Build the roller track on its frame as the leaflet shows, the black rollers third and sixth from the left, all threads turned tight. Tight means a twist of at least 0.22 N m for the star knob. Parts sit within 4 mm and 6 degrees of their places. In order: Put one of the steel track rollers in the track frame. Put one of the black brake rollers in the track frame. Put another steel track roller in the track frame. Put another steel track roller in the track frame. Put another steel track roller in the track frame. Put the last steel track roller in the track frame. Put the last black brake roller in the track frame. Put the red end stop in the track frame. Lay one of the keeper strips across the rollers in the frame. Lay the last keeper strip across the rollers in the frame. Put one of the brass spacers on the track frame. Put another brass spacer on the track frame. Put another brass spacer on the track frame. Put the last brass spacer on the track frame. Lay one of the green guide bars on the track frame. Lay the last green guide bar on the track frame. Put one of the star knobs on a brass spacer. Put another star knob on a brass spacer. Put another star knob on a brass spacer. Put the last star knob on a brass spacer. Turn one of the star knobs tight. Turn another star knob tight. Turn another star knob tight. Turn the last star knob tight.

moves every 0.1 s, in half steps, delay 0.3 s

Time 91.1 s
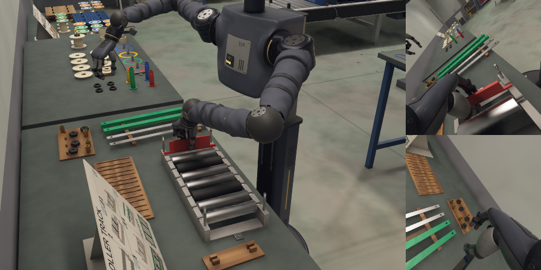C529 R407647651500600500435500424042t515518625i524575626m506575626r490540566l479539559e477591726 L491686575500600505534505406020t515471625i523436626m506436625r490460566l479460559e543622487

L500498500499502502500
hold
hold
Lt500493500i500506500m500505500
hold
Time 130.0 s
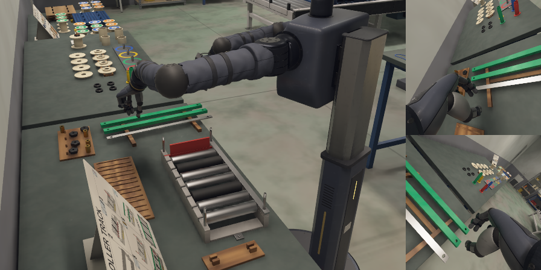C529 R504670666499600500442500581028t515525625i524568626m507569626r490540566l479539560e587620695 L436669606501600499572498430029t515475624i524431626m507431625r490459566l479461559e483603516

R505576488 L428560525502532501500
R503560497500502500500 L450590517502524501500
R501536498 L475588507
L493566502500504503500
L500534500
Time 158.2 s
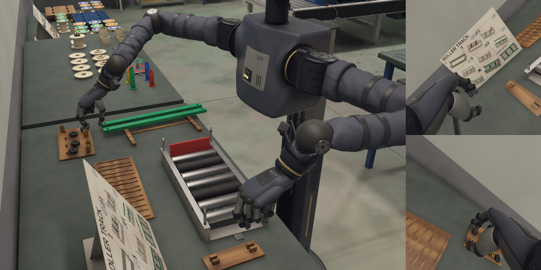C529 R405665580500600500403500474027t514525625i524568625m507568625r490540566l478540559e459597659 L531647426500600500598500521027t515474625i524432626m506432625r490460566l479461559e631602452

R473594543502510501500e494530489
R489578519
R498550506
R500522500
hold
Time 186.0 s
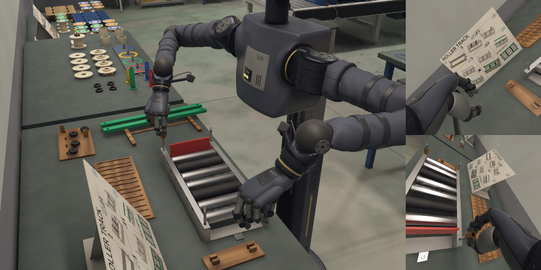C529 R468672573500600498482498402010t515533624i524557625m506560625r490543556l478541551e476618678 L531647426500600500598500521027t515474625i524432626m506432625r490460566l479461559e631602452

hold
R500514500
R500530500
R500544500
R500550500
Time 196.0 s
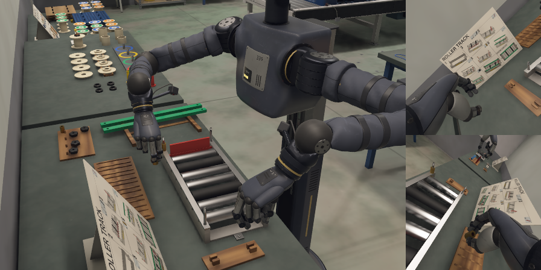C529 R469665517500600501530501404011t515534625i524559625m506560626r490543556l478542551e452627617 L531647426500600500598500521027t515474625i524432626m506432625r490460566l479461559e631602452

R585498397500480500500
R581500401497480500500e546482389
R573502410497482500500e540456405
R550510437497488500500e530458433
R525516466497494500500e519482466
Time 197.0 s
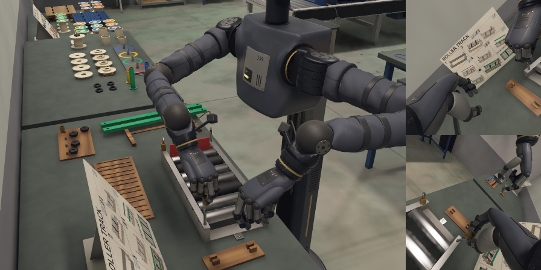C529 R504667473500600500557500418011t515534625i524559625m506560626r490543556l478542551e468620568 L531647425500600500598500521027t515474625i524432626m506432625r490460566l479461559e631602452

R496510502499500502500
R495520503496500502500
R496522505496500502500
R499518502
hold
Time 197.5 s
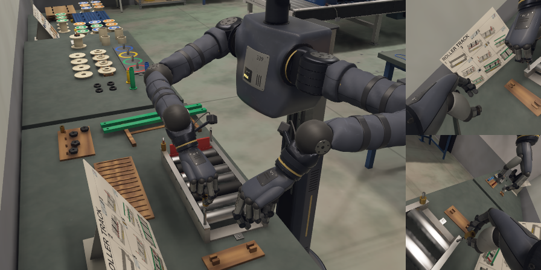C529 R504669473499600499557500418010t515534625i525559625m506560626r490543556l478542551e468622569 L531647425500600500598500521027t515474625i524432626m506432625r490460566l479461559e631602452

R500502500
hold
hold
R502512501
R502528501
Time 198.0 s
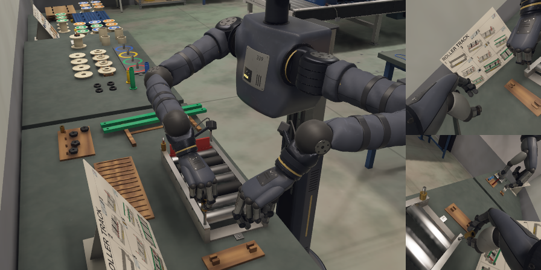C529 R503672473499600498557499418010t515534625i525559625m506560626r490543556l478542551e468623569 L531647425500600500598500521027t515474625i524432626m506432625r490460566l479461559e631602452

R500544500
R500550500
R502544501
R500530500
R500514500
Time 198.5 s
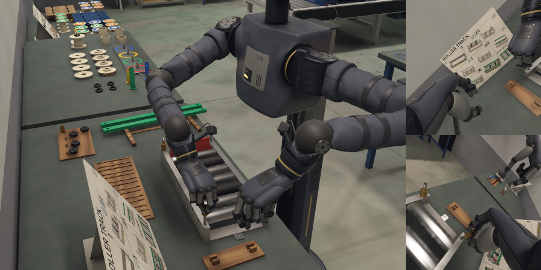C529 R503678474499600498557499418010t515534625i525559625m506560626r490543556l478542551e469627570 L531647426500600500598500521027t515474625i524432626m506432625r490460566l479461559e631602452

hold
hold
R499500502
hold
hold
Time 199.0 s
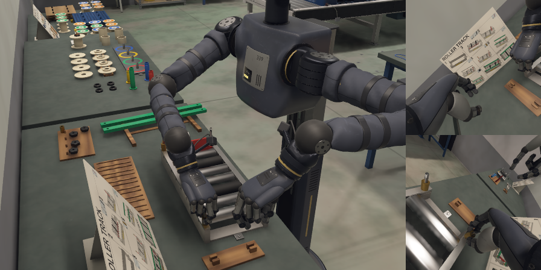C529 R503685474499600498557499418010t515534625i525559625m506560626r490543556l478542551e471630570 L531647425500600500598500521027t515474625i524432626m506432625r490460566l479461559e631602452

Rt501505499i499498500m500497499
Rt499500500i500499500m500499500
Rt500499500i500502500m500502500
Rt500497500i500503500m500503500
Rt500497500i500504500m500504500
Rt500494500i500506500m500506500r500499502l500499501
Rr500497503l501498505
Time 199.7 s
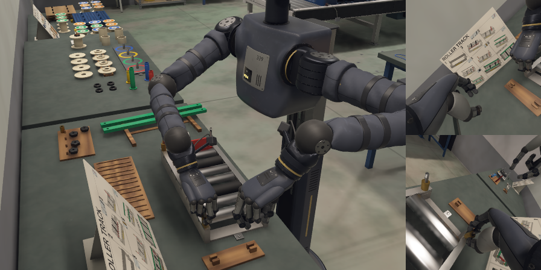C529 R503685474499600498557499418013t515532625i525560626m506561626r490543556l478542551e470630570 L531647426500600500598500521027t515474625i524432626m506432625r490460566l479461559e631602452

Rt500497499r500498506l500499503
Ri499501500r500499504l501499505
Rm500500499l501499504
Rr500500502l501499504
Rr500500502
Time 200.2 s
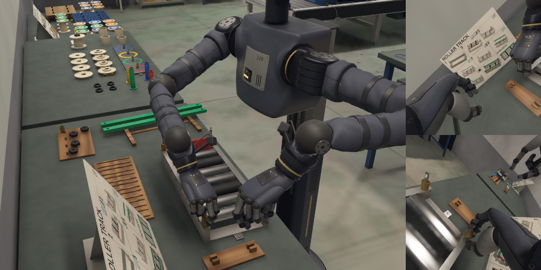C529 R503685474499600498557499418025t515527624i524566626m506568626r490540561l478540555e470630570 L531647426500600500598500521027t515474625i524432626m506432625r490460566l479461559e631602452

Rr500500502
Rr500500502l500500501
Rr500500502
R500486500i500501499m500501500r500500502
R500460500
R496436505i500501500e482462503
R489424512500504500500e474454509
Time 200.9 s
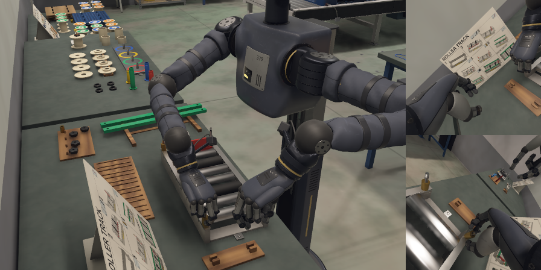C529 R503685474499600498557499418025t515526624i524567626m506567625r490540565l479539560e470630570 L531647426500600500598500521027t515474625i524432626m506432625r490460566l479461559e631602452

R470438535500512500500
R443468562500524500500
R422490586501532498500
R412498598501536498500
R409500601501536498500e457492616
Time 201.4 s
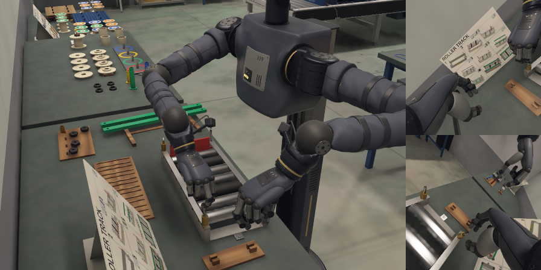C529 R499669478498600498551499414026t515526624i524568625m506568625r490540566l479539560e461622578 L531647425500600500598500521027t515474625i524432626m506432625r490460566l479461559e631602452

R409500601501536498500e467492620
R409500601500538500500e478494619
R409502601502538501500e488492614
R409500601503538500500e496488611
R409500601501538498500e504486607
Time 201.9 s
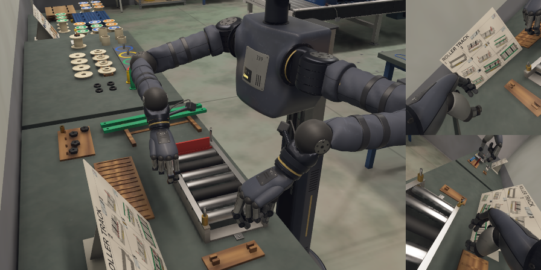C529 R477668502499600498523499403026t515526624i524568625m506568625r490540566l479539560e452621604 L531647426500600500598500521027t515474625i524432626m506432625r490460566l479461559e631602452

R409500601501538498500
R407500600501538498500
R407500600502538501500
R409500601502538501500
R409500601500538500500
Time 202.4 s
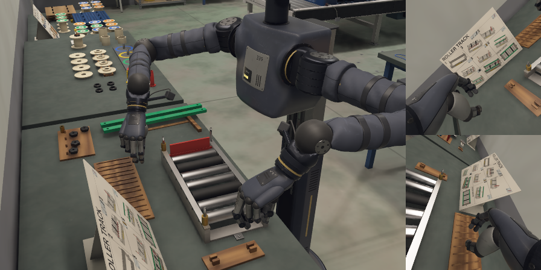C529 R452668530499600499487499401026t515526624i524568625m506568625r490540566l479539560e451618634 L531647426500600500598500521027t515474625i524432626m506432625r490460566l479461559e631602452

R407500600500538500500
R409500601501538498500e528480559
R409500601501536498500e524478548
R407500600500536500500
R407500600502538501500
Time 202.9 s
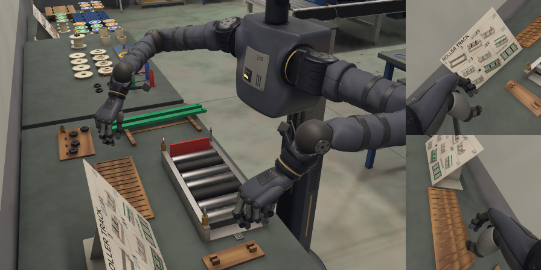C529 R427668557499600499453499412026t515526624i524568625m506568625r490540566l479539560e459615656 L531647426500600500598500521027t515474625i524432626m506432625r490460566l479461559e631602452

R409500601502538501500
R409500601500538500500
R408500603500538500500
R407498600500538500500e500490503
R409500601500538500500
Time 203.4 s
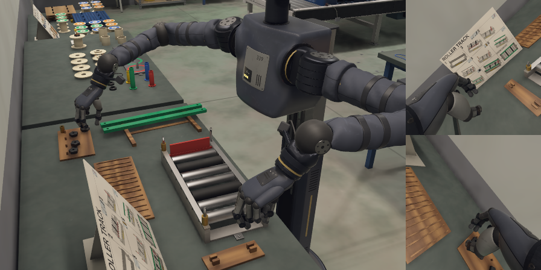C529 R401668584499600500425500434026t515526624i524568625m506568625r490540566l479539560e464612667 L531647426500600500598500521027t515474625i524432626m506432625r490460566l479461559e631602452

R407498600502538501500
R410506600502538501500
R410516597502538501500
R419542586502534501500
R439576564502526501500
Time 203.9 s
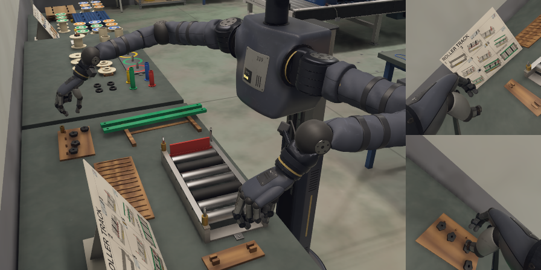C529 R376668612500600500406500465026t515526624i524568625m506568625r490540566l479539560e464611667 L531647426500600500598500521027t515474625i524432626m506432625r490460566l479461559e631602452

R463592539502516501500
R483578517
R495550503
R501522498
R501506498
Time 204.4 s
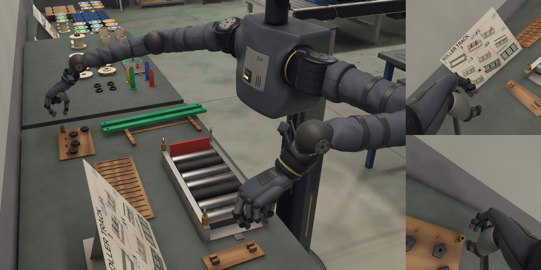C529 R358682632501600500400501491026t515526624i524568625m506568625r490540566l479539560e458618654 L531647426500600500598500521027t515474625i524432626m506432625r490460566l479461559e631602452

hold
hold
R503516497
R504532495
R503538497
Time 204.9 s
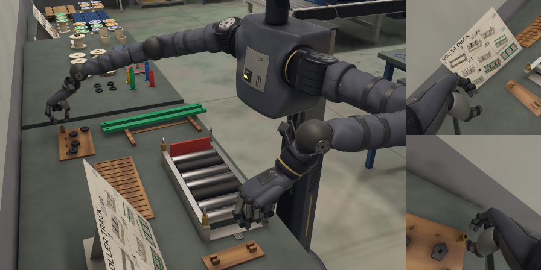C529 R357689633500600500400500491026t515526624i524568625m506568625r490540566l479539560e457621651 L531647426500600500598500521027t515474625i524432626m506432625r490460566l479461559e631602452

R498534499
R500520500
hold
hold
hold
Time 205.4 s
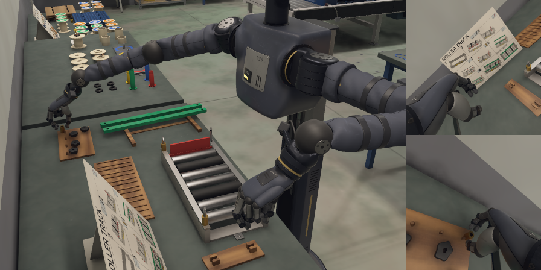C529 R357696632500600500400500491026t515526624i524568625m506568625r490540566l479539560e457625647 L531647426500600500598500521027t515474625i524432626m506432625r490460566l479461559e631602452

Rt500504500i500495500m500496500
hold
Ri500494500m500496500
Rt500503500i500494500m500496500
Rt500503500i500494500m500496500
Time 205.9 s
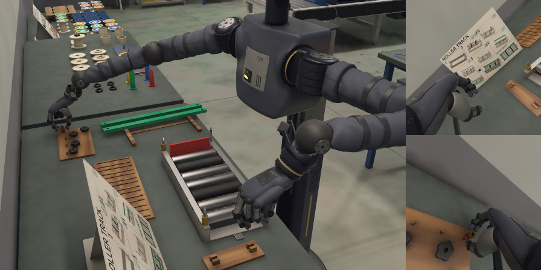C529 R357697632500600500400500491025t515527624i524567626m506568625r490540566l479539560e457625647 L531647426500600500598500521027t515474625i524432626m506432625r490460566l479461559e631602452

Ri500494499m500496500
Rt500499500i500499499m500495500
Rm500495500
Rt501502500i500499500m500500499
Rt501508498i499496499m500500499r500500498l500500498
